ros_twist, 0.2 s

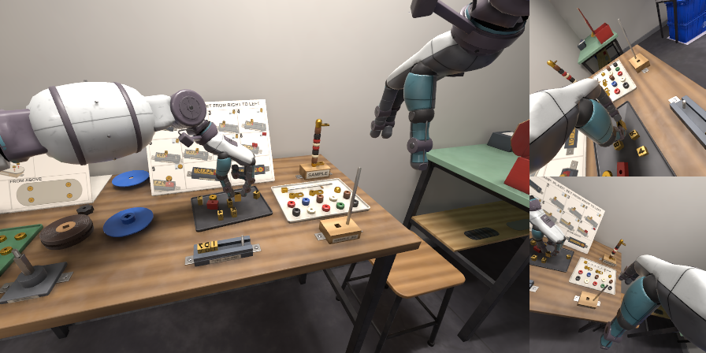R 658 -217 284, 0 0 -100, 100 0 0, 119, tips 21 -14 152, 30 130 154, 6 130 155. L 817 93 78, -1 3 -100, -30 95 3, 4, tips 22 -40 153, 24 -73 155, 9 -55 79. Camera 266 3 424, 88 2 -48, 3 -100 0

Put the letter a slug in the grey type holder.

right_twist: {linear: {x: 0.000, y: -0.001, z: 0.000}, angular: {x: 0.00, y: 0.00, z: 0.00}}
right_gripper: {position: 0.119}
right_thumb: {thumb_x: 0.000, thumb_y: 0.000, thumb_z: 0.000}
right_index: {index_x: 0.000, index_y: 0.000, index_z: 0.000}
right_middle: {middle_x: 0.000, middle_y: 0.000, middle_z: 0.000}
left_twist: {linear: {x: -0.119, y: 0.012, z: 0.001}, angular: {x: -0.02, y: 0.00, z: 1.18}}
left_gripper: {position: 0.000}
left_thumb: {thumb_x: 0.000, thumb_y: 0.000, thumb_z: 0.000}
left_index: {index_x: 0.000, index_y: 0.000, index_z: 0.000}
left_middle: {middle_x: 0.000, middle_y: 0.000, middle_z: 0.000}
